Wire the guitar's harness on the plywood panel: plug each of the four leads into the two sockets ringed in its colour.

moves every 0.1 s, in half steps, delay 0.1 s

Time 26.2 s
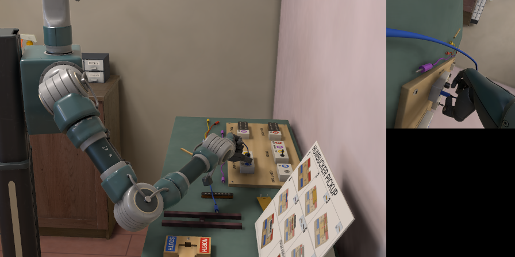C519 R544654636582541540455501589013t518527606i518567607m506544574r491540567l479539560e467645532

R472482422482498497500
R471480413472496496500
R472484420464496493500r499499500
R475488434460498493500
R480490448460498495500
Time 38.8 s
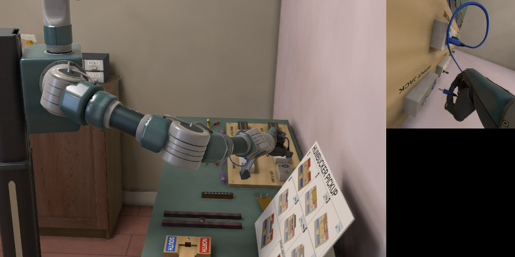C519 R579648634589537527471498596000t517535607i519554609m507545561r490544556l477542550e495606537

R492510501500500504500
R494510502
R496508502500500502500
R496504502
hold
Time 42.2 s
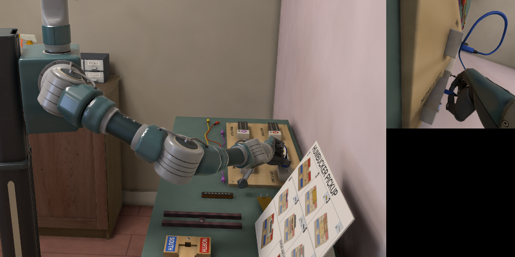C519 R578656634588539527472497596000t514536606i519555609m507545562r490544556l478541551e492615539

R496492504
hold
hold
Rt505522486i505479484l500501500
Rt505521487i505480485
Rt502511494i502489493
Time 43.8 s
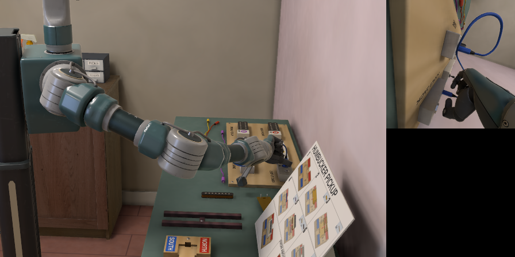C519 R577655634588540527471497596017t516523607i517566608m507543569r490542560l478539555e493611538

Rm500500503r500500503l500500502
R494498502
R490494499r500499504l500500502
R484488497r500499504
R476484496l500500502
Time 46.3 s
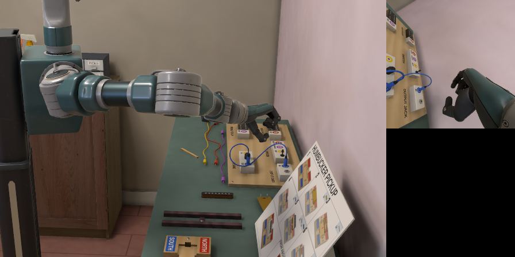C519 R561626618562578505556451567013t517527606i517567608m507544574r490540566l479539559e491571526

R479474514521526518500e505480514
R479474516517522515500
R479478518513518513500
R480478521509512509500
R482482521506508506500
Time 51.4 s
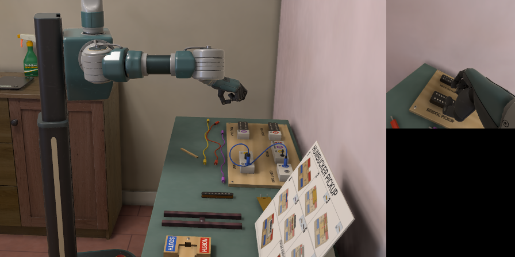C519 R543640735528593523596474490013t517527606i517567608m507544574r490540566l479539559e512582645

R462542547521526518500
R462542549521526520500e498544550
R462542549521526520500
R462542549521526518500
R463546545521526518500
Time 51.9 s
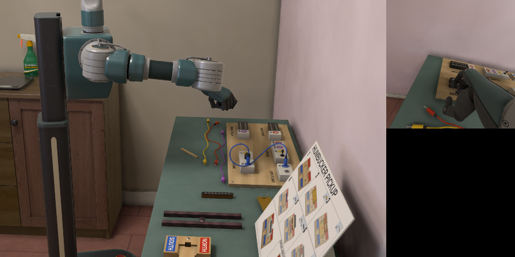C519 R534651748519592535593494465013t517527606i517567608m507544574r490540566l479539559e512594658

R469542542519524515500
R473538536517520515500
R478532528513514511500e488530525
R483526519510510507500e491520519
R489518511504506502500
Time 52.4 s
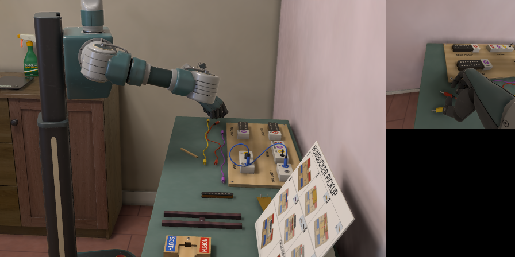C519 R527661757514588545585512449013t517527606i517567608m507544574r490540566l479539559e509606667

R494514506502502502500
hold
hold
hold
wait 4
R498500500
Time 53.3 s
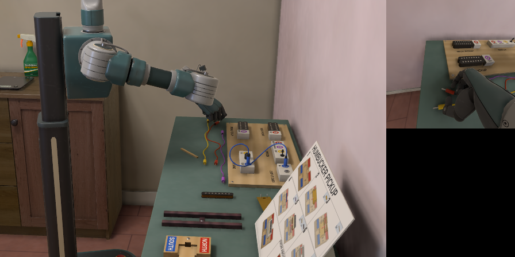C519 R526663758514587546584514448013t517527606i517567608m507544574r490540566l479539559e508608669

hold
R498500500
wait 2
R502510494
R507520488500498500500
R509530489
R504530494
R500524498
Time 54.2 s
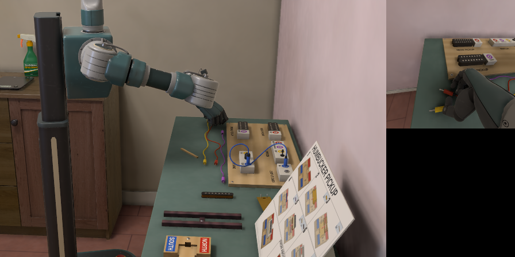C519 R528667756513587547585514449013t517527606i517567608m507544574r490540566l479539559e508610666

R498516500
hold
hold
R496506502t500503500i500498501
Rt500505500i500496501
hold
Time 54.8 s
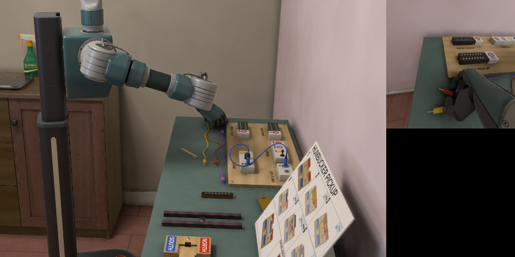C519 R528670756514587546585514449012t517528606i518565607m507544574r490540566l479539559e507611666

Rt500503500i500496501
Rt500502500i500496501
Rt500502500i500496501
Rt500502500i500496501
Rt500503500i500496501
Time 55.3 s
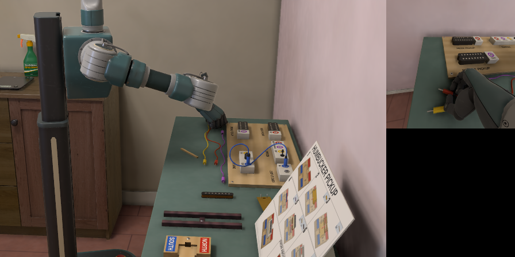C519 R528670756514587546585513449003t517533606i518559607m507544574r490540566l479539559e507611666

Rt500503500i500496501
Rt501503498i501497498
Rt501512493i502489493m500500498r500500497l500500498
Rt503520487i504482487m500500497
Rt503522485i505480485m500500497r500500497l500500497
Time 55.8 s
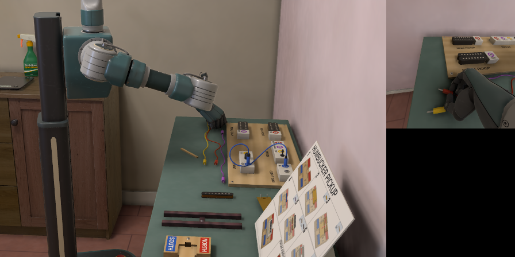C519 R528670756514587546585514449000t518535606i519556607m507544573r490540566l479539559e507612666

Rt503523485i505479485m500500497r500500497
Rm500500497r500500497l501501498
Rm500500497r500500497l501501498
Ri505479484m500500497r500500497l500501498
R496506504
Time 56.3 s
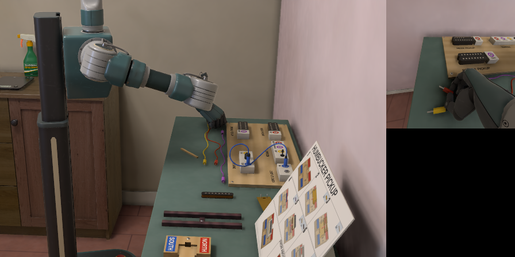C519 R528670756514587546585513449000t518537606i519556608m507544568r490540561l479540555e507611666

Rm500500497r500501497l500500498
hold
Rm500500497l500501498
hold
Rt502521486m500501498r499501499
hold
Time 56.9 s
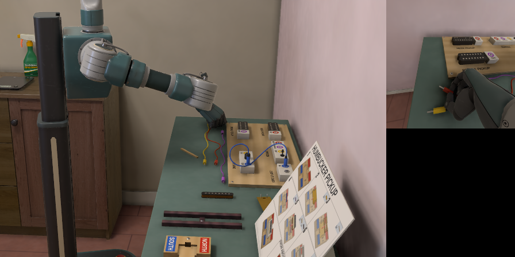C519 R528670756514587546585513449000t518537606i519556608m507544563r490541557l478542551e507612666

hold
R498494500500498502500r500502499
R500480498498496502500e508478497
R506468494492490499500t502519487i505480484l500500499e510468495
R511462491486484499500t501515491i504483488m500501499r500501499e513460493
R519462483478478498500t501511494i503487491m500501498r500501498l500501498e511462489
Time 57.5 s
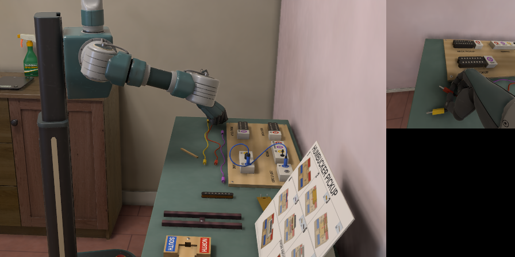C519 R529666755512589544587512452000t518537606i519556608m507545562r490543556l478542551e509608666

R526464478474474496500t500508495i502489493m500501499r500501499l500501499e513452487
R530468476472470496500e511452485
R530472476472470496500t500509495m500499501r500500501l500499501
R532474476472470496500
R532478474474470494500
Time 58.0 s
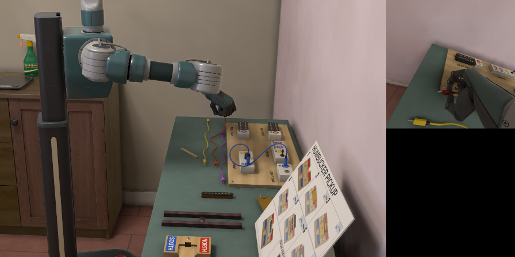C519 R536658749506597524596500473000t516536606i525554607m507545562r490544555l478542550e511597662

R532482474475468492500t504511495
R532482474475468490500
R532482476475470490500
R532484474475470490500e503464490
R530486476475470488500t505511494i496491494m500500501l501500500
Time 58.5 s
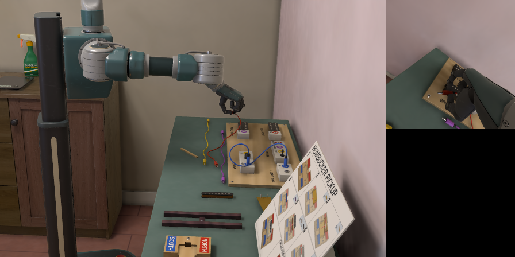C519 R545653741510599504600490501000t516536606i526554607m507545562r490544555l478542550e512589658

R530486474475470488500
R530486474475472486500
R532486474475472486500i502491494
R530488476475472484500t502512494i502489493
R530490476475472484500t502510495i502490494
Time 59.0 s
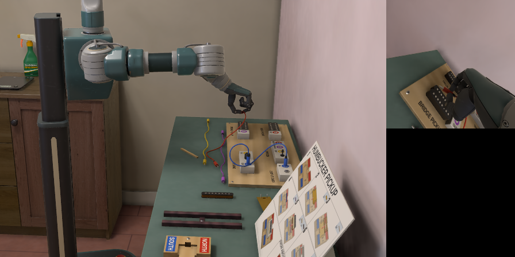C519 R554650734522596486594483529000t519536606i519555608m507545563r490544555l478542550e512581655

R530490476473474482500t502512494i502489492
R530490476473474482500t502510495e499478492
R528492476473474482500i501490493e498478494
R528492476475476482500t501510495e498480494
R528496476473476480500
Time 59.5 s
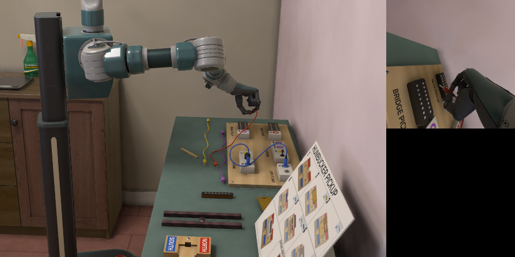C519 R562647726541586471581479554000t520536606i519555608m507545563r490544555l478542550e512576652

R530492476473476480500
R528494476473478480500
R528496476473478480500
R528498478471478480500e501512488
R528496476471480480500e501520482
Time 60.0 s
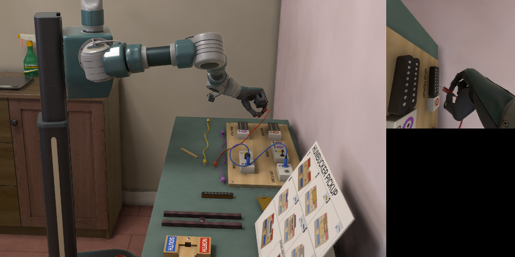C519 R571646720562570463565482574000t520536606i520555608m507545563r490544555l478542550e512573650

R528498476471480480500e502530478
R528500476472480478500e500524476
R528504476472480478500t501511495i502489492e500530476
R526504476469482480500t500510496i501490493e499526480
R524506480473484482500e499528482
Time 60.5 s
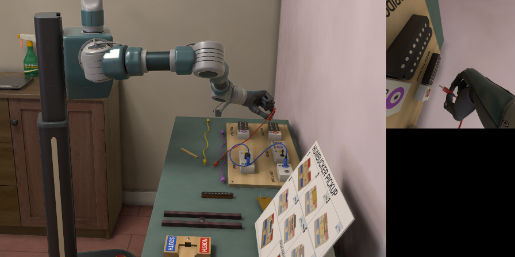C519 R579645713579547460549492587000t520536606i519555608m507545563r490544555l478542550e512578644

R519508483477486484500e499532484
R515510485483490489500e499528486
R511510491487494491500e500516496
R506508496492496493500t502510495i499489492
R502510498
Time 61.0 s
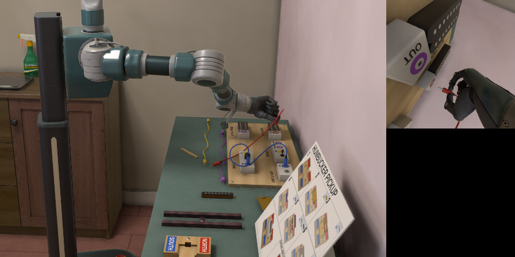C519 R584647709587530461540503591000t518536606i522555608m507545563r490544555l478542550e511584640

hold
hold
hold
R496498502498500500500
hold
hold
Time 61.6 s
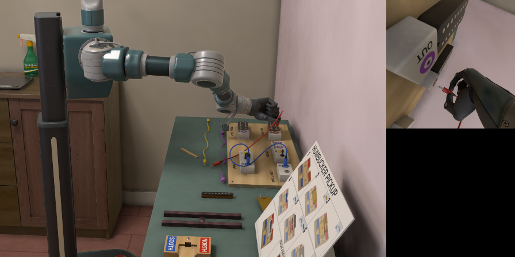C519 R585648709587529461540504592000t519536606i521555608m507545563r490544555l478542550e511585640

R498500502
hold
hold
R498498502
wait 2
R498496502
hold
R498498502
hold
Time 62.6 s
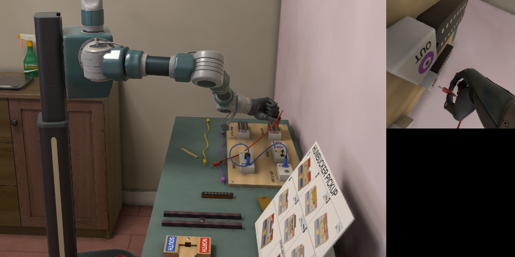C519 R585648709587529461540504592000t519536606i521555608m507545563r490544555l478542550e511585641

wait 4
R498500502506500498500
R500504502510502499500
R502508500510502499500t503510496
R502508502
R498508502504500500500
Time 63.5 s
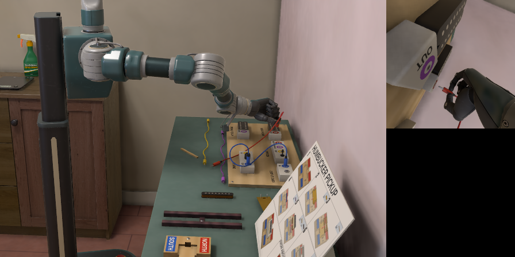C519 R585649709587531462541499591000t519536606i521555608m507545563r490544555l478542550e511587640

R498506502
hold
hold
hold
hold
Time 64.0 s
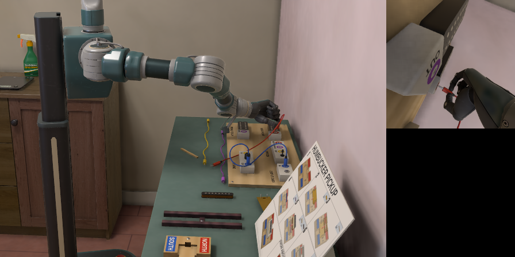C519 R585650709587532462541497591000t520536606i521555608m507545563r490544555l478542550e511588640

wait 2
R496500500
R496502500
R498506500
hold
R498504502
hold
R498502502
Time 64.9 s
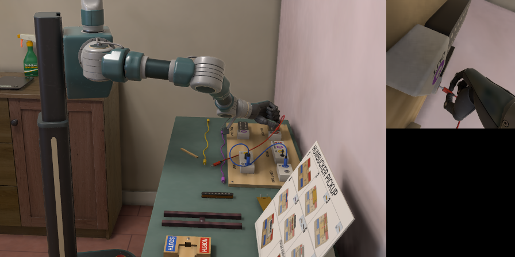C519 R585651709587532462541497591000t520536606i521555608m507545563r490544555l478542550e511589640

hold
R498500502
hold
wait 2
R494500504500500500500
R490502505502500504500
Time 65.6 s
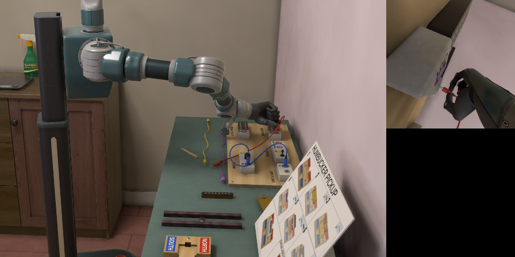C519 R585652709587532462541497591000t520536606i521555608m507545563r490544555l478542550e511589640

R485506507504500506500
R486508505503500508500t502511495i501488490
R488512503503500508500t503514493i502486489
R494512502503500508500t503516491i503484487
R496512502t503519489i504483486
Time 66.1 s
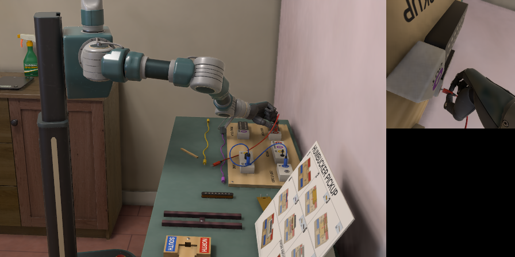C519 R583653710585537463541497591000t519535607i519555608m507545563r490544555l478542550e511589639

R498514502502500504500t503521488i505481485e500500502
R496518502t503523486i505479483
R496518502
R496520502500500502500i505479482
R496520502
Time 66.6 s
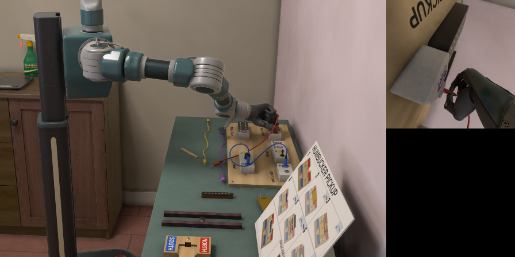C519 R583655710584540464541497591000t518536607i519555608m507545563r490544555l478542550e511590640

hold
hold
Rt504523484i505479484
hold
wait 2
R498504500
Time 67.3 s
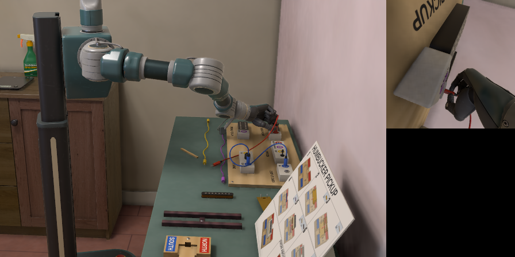C519 R583656710584540464541496591000t516536606i519556608m507545563r490544555l478542550e511590640

R498494502
R498492502
hold
hold
R498496502t502512493i503488492
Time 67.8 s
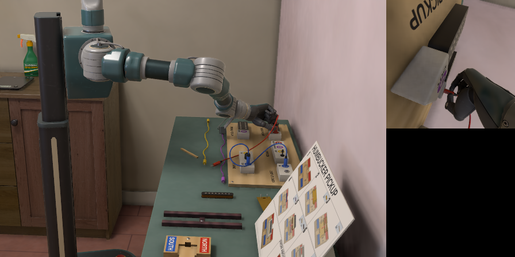C519 R583656710584541464541497591000t517536606i519556609m507545563r490544555l478542550e511589639

Rt499500500i500499500
Rt500499500i500501500
R498498502t500498500i500502500
R498498502t500498500i500502500
R496498502t500497500i500503500
Rt500492500i499509499m500499504r500498504l500499503
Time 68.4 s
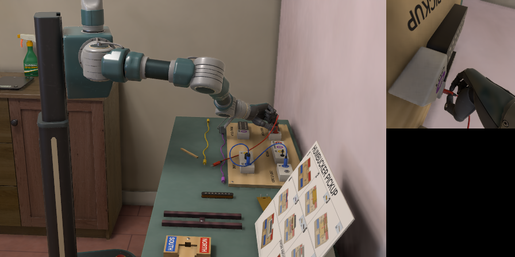C519 R583655710584541464541497591003t517533607i518558609m507545563r490544555l478542550e511589639

Rt500492501m500499506r500499504
Rt500496499m500500506r500499504l501498506
Rm499500506r500497504l500499503
Rt500501499m499500505r500497504
Rm500499504r500498504l500500502
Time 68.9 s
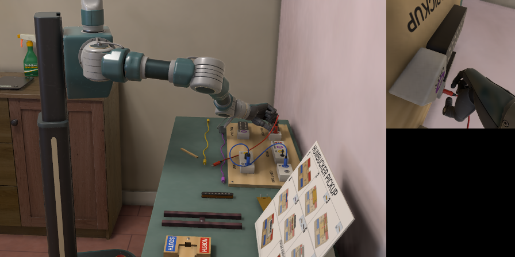C519 R582655710584541464541497591014t517527606i517567608m506544571r490540561l478540556e511589639

R496498502m500500502r500500502
R492494503r500500502
R483490507m500500501l500500502
R477486510r500501502
R467482508498498504500l501500501e500476496
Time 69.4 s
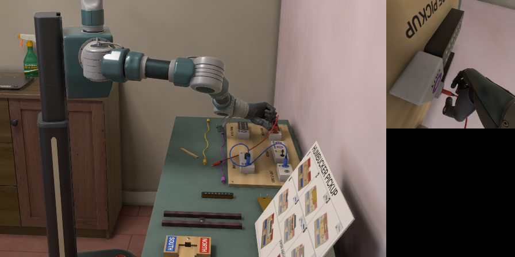C519 R580654711584541464541497591013t517527606i517567608m506543574r490539565l478539559e511589639

R458476497495498512500
R451476480494498522500
R448484466494496532500
R451490456493496538500
R451494452491496539500e481442455
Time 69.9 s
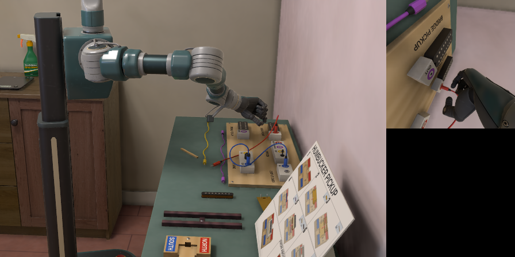C519 R569650706577553464538507592013t517527606i517567608m506543574r490540566l479540559e510580633

R453496450493498540500e479452454
R453498450493498540500e478472450
R454502448495498540500e474486442
R456502447499496540500e472490444
R456502445501496540500e470490444
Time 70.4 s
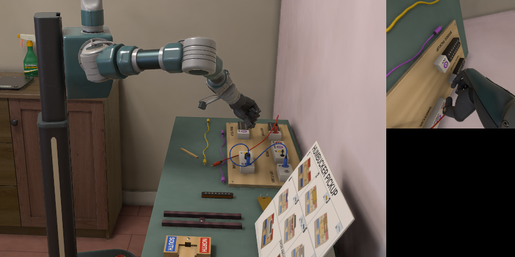C519 R557651693556574463530524592013t517527606i517567608m506543574r490540566l479540559e504571620

R456504445501498538500e468500442
R456504445503498538500e468512444
R454506445505496540500
R456506443509494539500
R456508445511494537500
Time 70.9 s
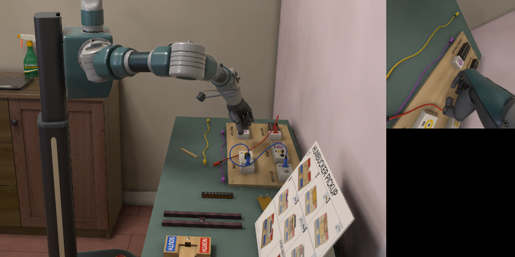C519 R545653679529590467517529594013t517527606i517567608m506543574r490540566l479540559e496571606

R456510445511494537500
R458510445513492537500
R458510445515490537500
R458512445517490535500
R460514445518488533500
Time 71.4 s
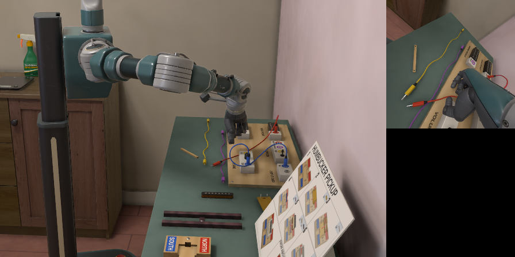C519 R534656665501598480502520598013t517527606i517567608m506543574r490540566l479540559e486577594

R462516445518488531500
R465516451516488529500
R469518458514488527500
R476518466513490521500
R482518475509492515500
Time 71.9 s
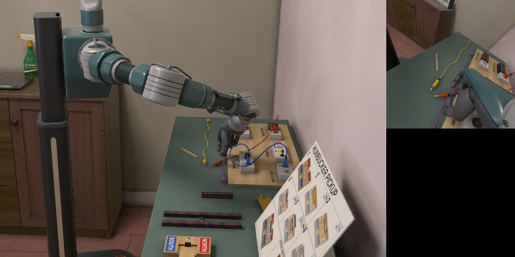C519 R525660652477597493489505599013t517527606i517567608m506543574r490540566l479540559e480584588

R487514485505496510500
R492512493502498506500e508500505
R498508498
R500504500500498500500
hold
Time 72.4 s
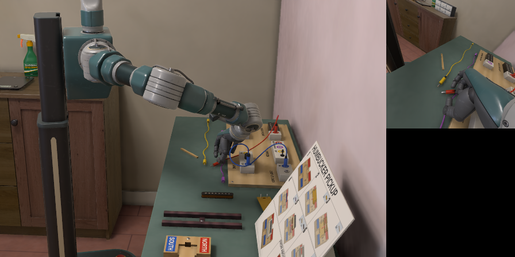C519 R523664649471596496486500599013t517527606i517567608m506543574r490540566l479540559e481585588

R496498502500500500500
R498498502
hold
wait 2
R497508512
R498518522
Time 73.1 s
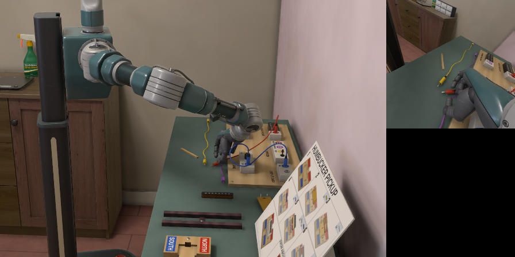C519 R523664649471596496486500599013t517527606i517567608m506543574r490540566l479540559e481585588

R498526522
R499528514
R498524506
R498516504t500502500i500497500
R500506502500498500500t500505500i500495500
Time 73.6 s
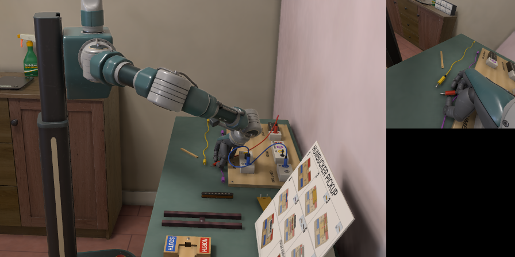C519 R523670653471596496486500599013t517527606i517567608m506543574r490540566l479540559e484588591

R500504502500494500500
R500504504500492502500i501495500
R500504504500490502500i501495500
R500504504498488502500t501501500i501495500
R502504504498486502500t500502500i500495500
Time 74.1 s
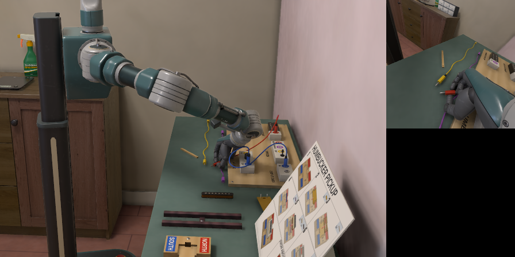C519 R524670653472596495481499598005t517532606i518560608m506543574r491540565l479540559e485589592

R500504504498486502500t500504500i499500499
R500504504498488502500t501508496i501491495m500500499r499501500
R500504504498492502500t503517490i504483489m500500497r500501498l500500497
R498504504498494502500t503523485i505478484r500500497
Ri505480486m500500497r500500497
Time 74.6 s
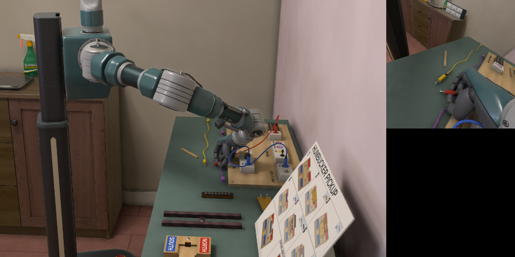C519 R524670653473596492472500596000t518535606i519556607m506543573r490540564l479540558e488589595

Rm500500497r500500497l501501498
Ri504480486m500500497r500500497l501501498
Ri505479486m500500497l500501498
Rt504522485m500500497r500501497l500500498
hold
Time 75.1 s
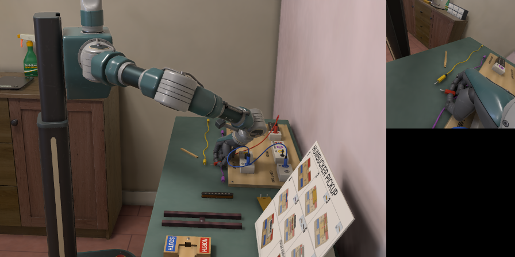C519 R524670654473596492470500595000t517536606i519555607m507543568r490540560l479541554e488589595

Rt503523484i505478485m500500497l500500498
hold
R498500498i505478484m500501498r499501499l500501498
R498490502
R498478506500502498500e496484496
